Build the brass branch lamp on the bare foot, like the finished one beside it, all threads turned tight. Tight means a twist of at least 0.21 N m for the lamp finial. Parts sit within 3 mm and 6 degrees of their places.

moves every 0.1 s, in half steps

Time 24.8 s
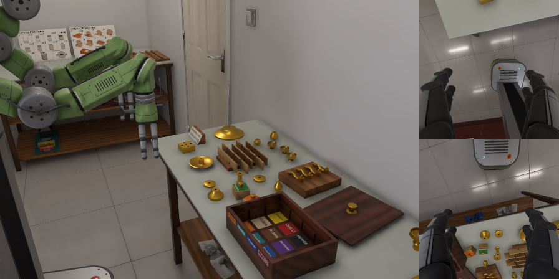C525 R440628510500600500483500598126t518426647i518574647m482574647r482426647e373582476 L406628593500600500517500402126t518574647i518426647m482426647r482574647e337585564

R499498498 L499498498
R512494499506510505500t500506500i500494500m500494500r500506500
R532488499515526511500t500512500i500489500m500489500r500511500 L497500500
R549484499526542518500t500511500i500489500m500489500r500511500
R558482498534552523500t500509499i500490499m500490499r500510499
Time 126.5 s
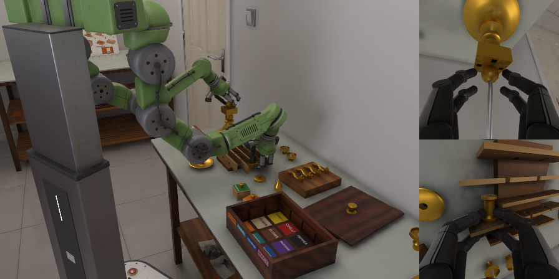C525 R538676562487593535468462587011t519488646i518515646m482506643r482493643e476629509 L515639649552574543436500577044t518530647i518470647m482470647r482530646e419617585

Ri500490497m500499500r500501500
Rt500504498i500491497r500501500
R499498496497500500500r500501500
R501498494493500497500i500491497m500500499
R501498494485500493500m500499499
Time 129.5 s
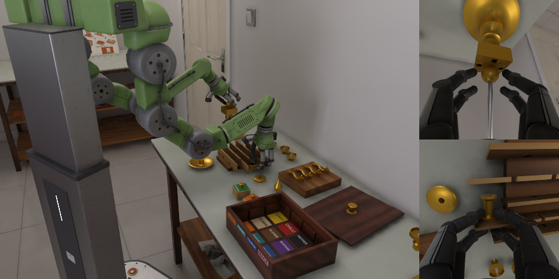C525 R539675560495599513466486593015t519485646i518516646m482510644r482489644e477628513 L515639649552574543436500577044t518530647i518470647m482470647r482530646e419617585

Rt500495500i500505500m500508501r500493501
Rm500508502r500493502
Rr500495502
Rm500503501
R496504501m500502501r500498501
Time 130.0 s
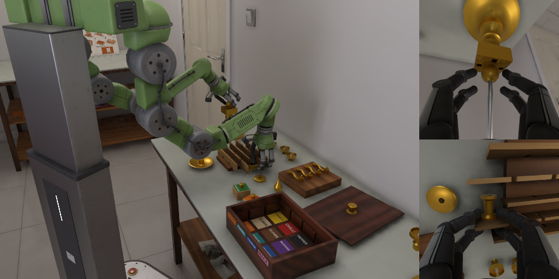C525 R539675560496599513466486593023t519481646i518520646m482519646r482481646e477628513 L515639649552574543436500577044t518530647i518470647m482470647r482530646e419617585

R496510501
R497510502r500499500
R498506504
R497502502
hold
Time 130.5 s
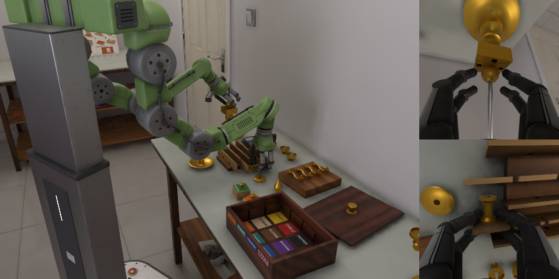C525 R539678560496599513466486593023t519481646i518519646m482520647r482480647e476628513 L515639649552574543436500577044t518530647i518470647m482470647r482530646e419617585

Ri500500501
Ri500501501
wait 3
R497500500
Ri500502501
Rt500499501
hold
hold
R499496498
R499494498
hold
Ri500500499
hold
hold
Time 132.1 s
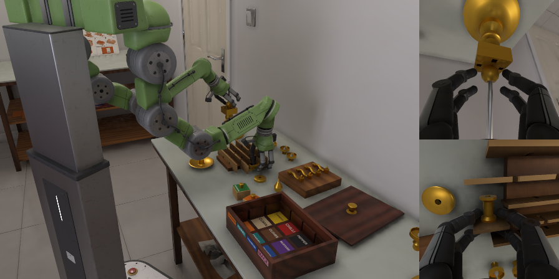C525 R539677560496599513466486593025t519480647i518520647m482520647r482480646e476628513 L515639649552574543436500577044t518530647i518470647m482470647r482530646e419617585

Rt500512497i500492498
Rt500514496i500491497
Rt500513496i500491497
Rt500513495i500491497
Rt500513495
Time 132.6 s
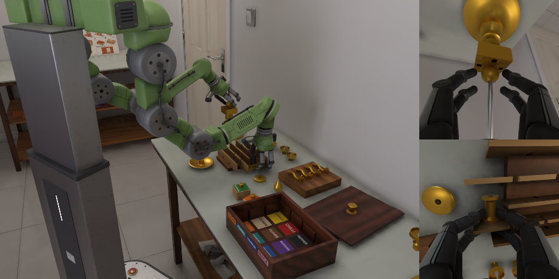C525 R539677560496599513466486593013t519489645i518518646m482520647r482480646e476628513 L515639649552574543436500577044t518530647i518470647m482470647r482530646e419617585

hold
Ri500487495
Rt500508496
Ri500485495
hold
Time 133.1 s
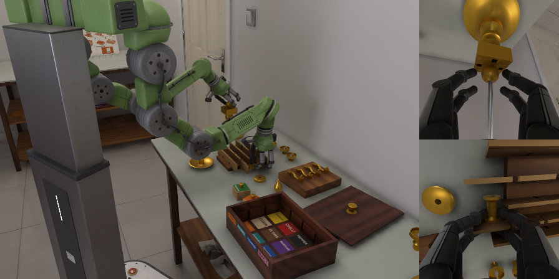C525 R539677560496599513466486593013t519492645i518520647m482520647r482480646e476628513 L515639649552574543436500577044t518530647i518470647m482470647r482530646e419617585

hold
R497478500 L479474485
R497454500 L459448471
R495420506503498498500 L438430459
R490398517509494496500 L421426456
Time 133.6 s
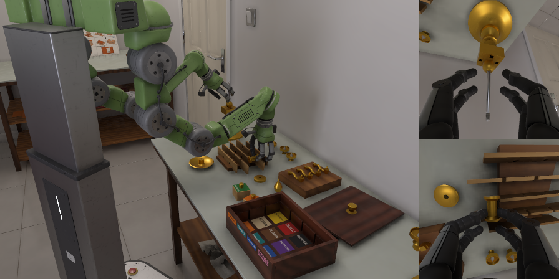C525 R539665561497599515465485592013t519492645i518520647m482520647r482480646e477626513 L506628642552574543436500577044t518530647i518470647m482470647r482530646e415619583

R482394540522484489500 L407432461
R475402565534474483500 L396444469
R470410578541468478500 L391452473
R470416581545464477500 L392456474
R470420584548462475500 L402460477
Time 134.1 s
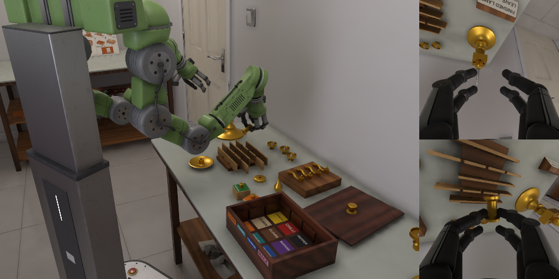C525 R533640581506588548438466570013t519491645i518520647m482520647r482480646e474624514 L478615635552574543436501577044t518530647i518470647m482470647r482530647e401622577

R472420584552462472500 L417468481
R472420584554460473500 L438476486
R472422587556460472500 L455482489
R473424589556460472500 L471490494
R473426589556460472500 L486496498
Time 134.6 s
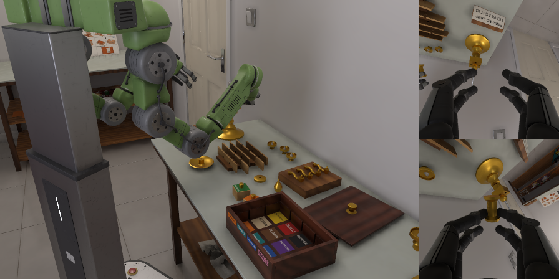C525 R526619606500553585410463523013t519491645i518520647m482520647r482480646e473628514 L465610632552574543436501577044t518530647i518470647m482470647r482530646e393622575

R473428592556460472500 L494498499
R472434594554462473500
R472440597552464472500
R471448600548466475500
R474460593540472481500
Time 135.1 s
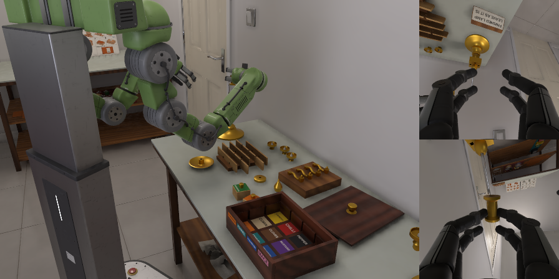C525 R518602633476513596403487478013t519492645i518520647m482520647r482480646e480626524 L465610632552574543436500577044t518530647i518470647m482470647r482530647e393621575

R476474582533478484500
R480486564523484488500
R486496545516490491500
R492500526509496496500
R494500512504498499500
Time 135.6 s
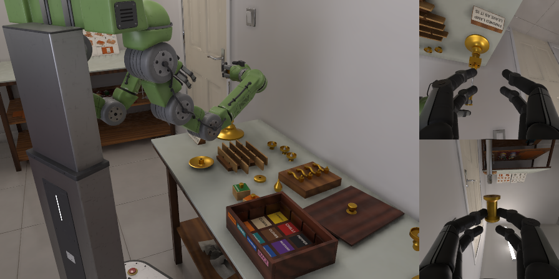C525 R514599646466500594406500466013t519492645i518520647m482520647r482480646e484622533 L465610632552574543436500577044t518530647i518470647m482470647r482530647e393621574

R498498504
hold
R499498498
hold
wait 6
R498498497 L499500496
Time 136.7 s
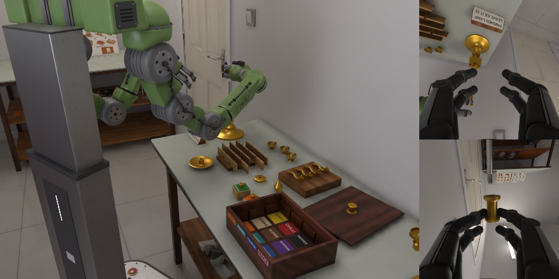C525 R514599647466500594406500466013t519492645i518520647m482520647r482480646e484621534 L465610632552574543436500577044t518530647i518470647m482470647r482530647e393621575

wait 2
L497498500
R499498498
R502504499
R504510499 L499498498
R502516499
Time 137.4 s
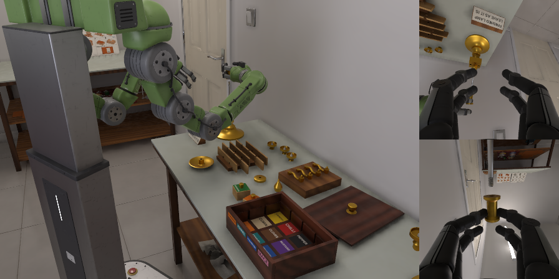C525 R515600646466500594406500466013t519492645i518520647m482520647r482480646e485621534 L465610632552574543436501577044t518530647i518470647m482470647r482530646e393621574

R499518498
R499516498
R499512498
R497508500
R496508498
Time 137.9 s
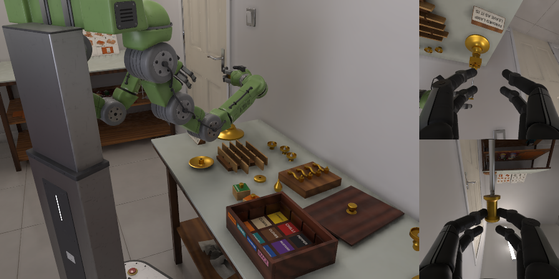C525 R515605647466500594406500466013t519492645i518520647m482520647r482480646e484622533 L465610632552574543436500577044t518530647i518470647m482470647r482530647e393621574

hold
R499500498
hold
hold
R498518497
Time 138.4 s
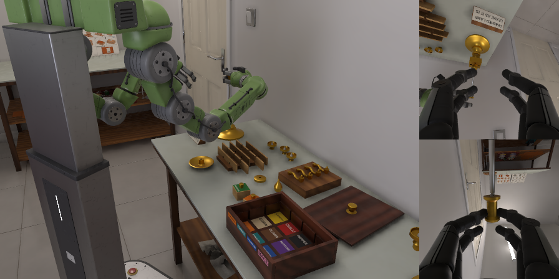C525 R515606646466499594406500466013t519492645i518520647m482520647r482480646e484622533 L465610632552574543436500577044t518530647i518470647m482470647r482530647e393621574

R496542498
R496564498
R499574498
R499572498
R499560498
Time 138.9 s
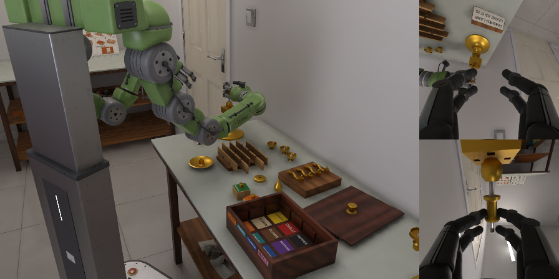C525 R515624646466499594406500466013t519491645i518520647m482520647r482480646e483625532 L466610632552574543436500577044t518530647i518470647m482470647r482530647e393621574

R499540498
R498522497499500498500
hold
hold
R499502498
hold
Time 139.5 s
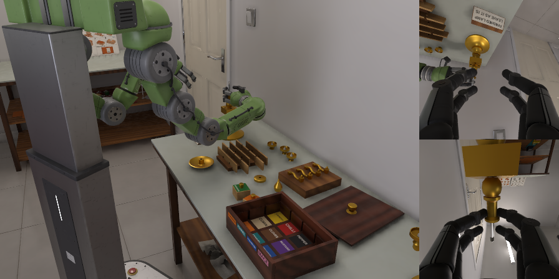C525 R515628646466500594406500466013t518491645i518520647m482520647r482480646e483625532 L465610632552574543436501577044t518530647i518470647m482470647r482530646e393621574

R499502498t500506497i500489497
Rt500502499i500496499
Rt500499500i500501500
Rt500499500i500501500m500502500r500498500
Rt500498500i500502500m500503500r500497500
Rt500498500i500502500m500504500r500496500
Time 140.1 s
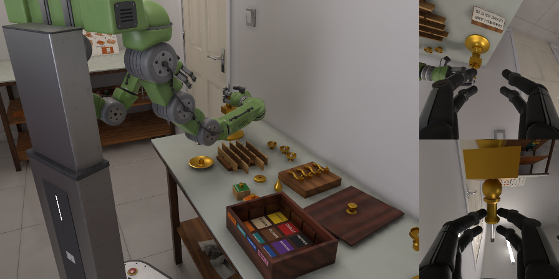C525 R515628646466500594406500466018t518489645i518522647m482522647r482478646e483625532 L466610632552574543436500577044t518530647i518470647m482470647r482530646e393621574

Rt500492500i500505499m500506500r500494500
Rt500487501i500507500m500507500r500493500
Rt500488501i500504500m500504500r500496500
Rt500492501i500501500m500501500r500499500
hold
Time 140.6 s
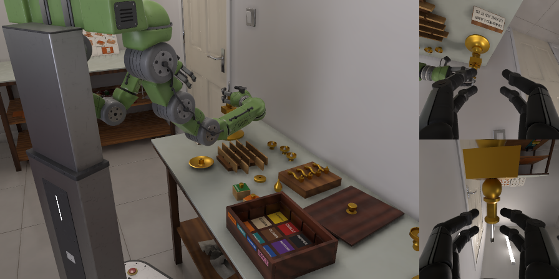C525 R515628646466500594406500466037t518474646i518528647m482528647r482472647e483625532 L465610632552574543436500577044t518530647i518470647m482470647r482530647e393621574

hold
R509498469t500496500i500502500m500503500r500498500 L485514511495484496500t500496500i500504500m500503500r500497500
R521498438t500491500i500507500m500508500r500493500 L474532522487464492500t500491500i500509500m500509500r500492500
R529498410i500507500m500507500r500493500 L467542529483450490500t500498499i500503499m500503499r500498499
R534496394 L465542530479442488500t500493498i500511497m500511498r500489498e493512497
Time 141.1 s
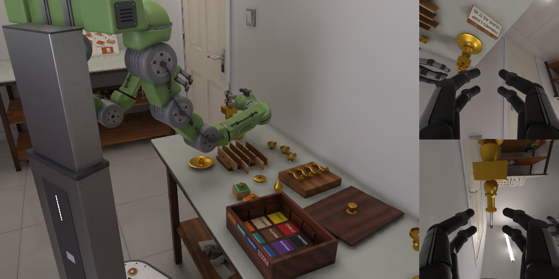C525 R520628632466500594406500466052t518466646i518533647m482534647r482467647e482628525 L460617637543576548418511555033t518525646i518476647m482476646r482525646e391623573

R534496386 L465542533476436488500t500495500i500505500m500504500r500496500
R532494388 L467542534476436488500t500497501m500503501
R529494387 L466542532478438486500t500498501m500502501r500498501
R528492386 L465540530479440488500t500495498i500508497m500509497r500491498
R526492387 L468536528480448490500t500498500i500501500m500501500r500499500
